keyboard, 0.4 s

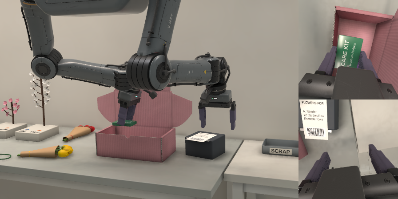R 231 332 1378, 8 98 19, 92 0 -38, 94. L -105 344 1541, -24 96 11, 42 1 91, 54. Base. Camera 486, -1 17 99, 100 3 0

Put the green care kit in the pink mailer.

L> a1 f5 w37 q2 x2
